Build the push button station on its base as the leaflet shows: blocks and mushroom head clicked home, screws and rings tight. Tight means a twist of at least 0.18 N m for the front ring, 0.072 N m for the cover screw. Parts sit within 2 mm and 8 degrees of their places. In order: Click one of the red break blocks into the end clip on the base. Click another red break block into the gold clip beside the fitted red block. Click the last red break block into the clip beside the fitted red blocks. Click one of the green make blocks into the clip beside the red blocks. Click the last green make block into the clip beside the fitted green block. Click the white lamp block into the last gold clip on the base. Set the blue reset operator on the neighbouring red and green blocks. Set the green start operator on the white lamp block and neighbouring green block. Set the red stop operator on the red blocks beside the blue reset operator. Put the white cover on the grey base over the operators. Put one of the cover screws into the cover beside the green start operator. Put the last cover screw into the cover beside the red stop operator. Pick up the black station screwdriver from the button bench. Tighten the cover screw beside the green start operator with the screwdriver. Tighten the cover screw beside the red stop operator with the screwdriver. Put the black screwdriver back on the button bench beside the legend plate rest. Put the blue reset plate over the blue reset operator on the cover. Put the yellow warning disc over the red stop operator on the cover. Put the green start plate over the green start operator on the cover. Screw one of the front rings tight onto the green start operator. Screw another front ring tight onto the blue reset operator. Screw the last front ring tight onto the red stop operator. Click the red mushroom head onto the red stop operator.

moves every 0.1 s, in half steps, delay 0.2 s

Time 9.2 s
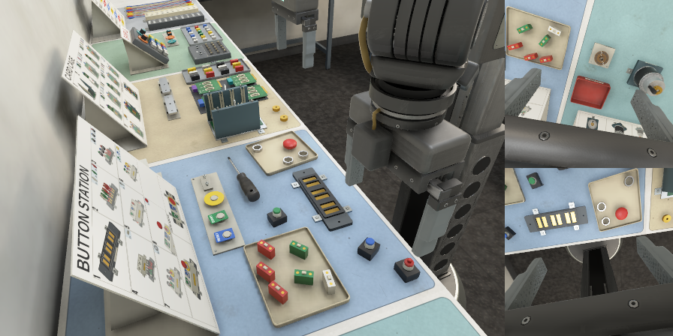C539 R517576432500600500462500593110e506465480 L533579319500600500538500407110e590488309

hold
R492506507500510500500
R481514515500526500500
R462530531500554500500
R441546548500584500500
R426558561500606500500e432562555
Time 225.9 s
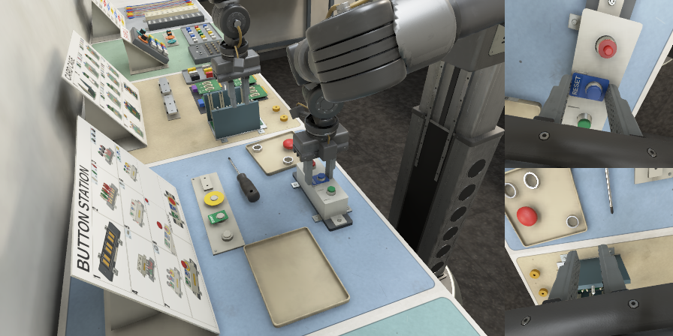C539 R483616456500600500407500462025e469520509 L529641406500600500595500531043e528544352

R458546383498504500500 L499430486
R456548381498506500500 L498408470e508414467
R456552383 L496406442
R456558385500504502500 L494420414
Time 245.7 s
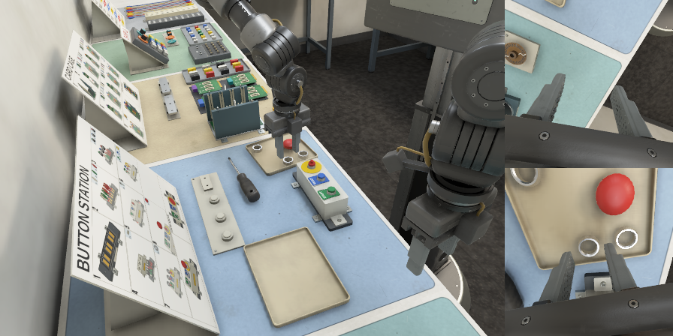C539 R513647442500600500588500547037e474543474 L558616329500600500587500549056e607520306

R502532500
R502520500
hold
hold
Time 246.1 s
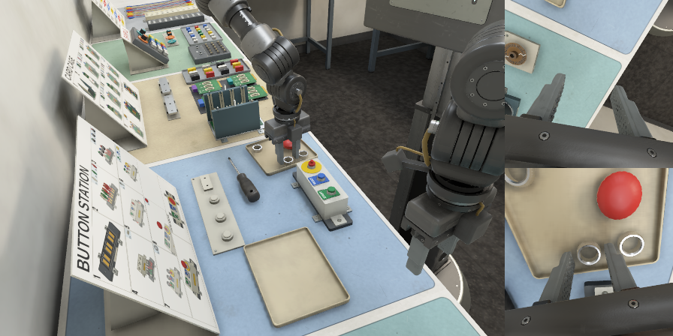C539 R513653442500600500588500547037e474548474 L558616329500600500587500549056e607520306

R500498500500500500483
hold
hold
hold
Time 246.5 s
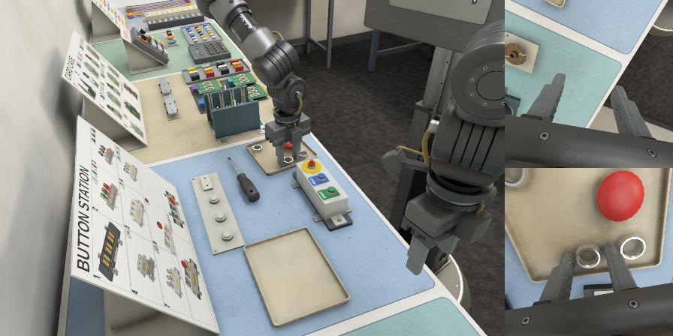C539 R513654442500600500588500547033e475549474 L558616329500600500587500549056e607520306

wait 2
R500484500500500502490
R500462498500498502500
R505430488500488500500
R512408473500472498500
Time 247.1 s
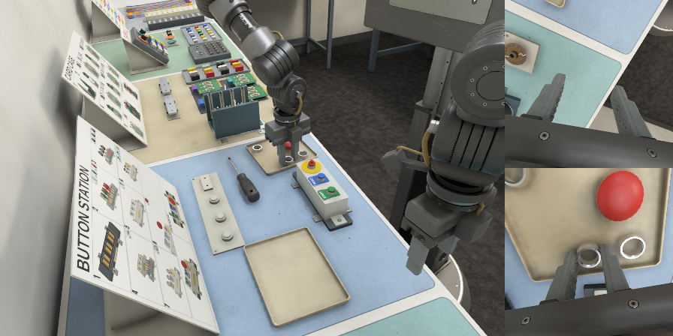C539 R513653442500600500588500547028e474548474 L558616329500600500587500549056e607520306

R524408446500446500500
R535426421502422500500e530428416
R543452401502404500500e547446395
R547472389500394500500
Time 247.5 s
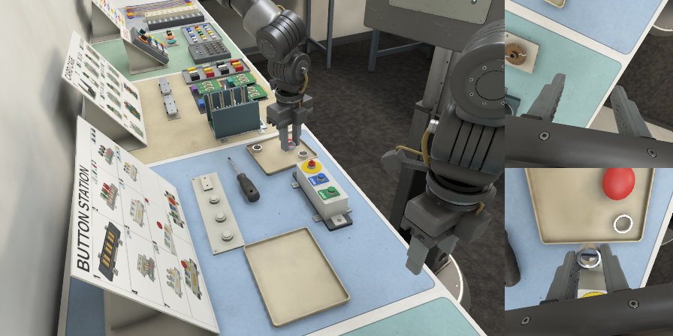C539 R515639438500600499581500559028e475535468 L558616329500600500587500549056e607520306

R546492387500392500500
R547502391500392500500
R545508393498392500500
R541514401498402500500
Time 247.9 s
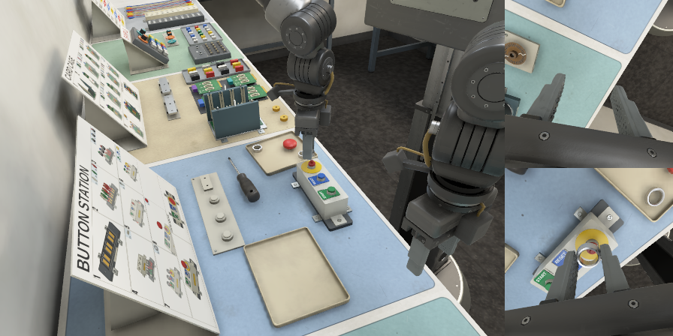C539 R525630415500600500516500599028e486527447 L558616329500600500587500549056e607520306

R529522430498432500500
R516526465500466500500
R503520492500488500500
hold
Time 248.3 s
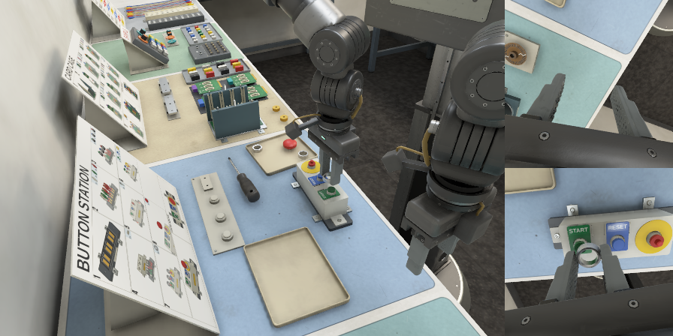C539 R534633395500600500453500588028e499528432 L558616329500600500587500549056e607520306

hold
hold
hold
R500502500
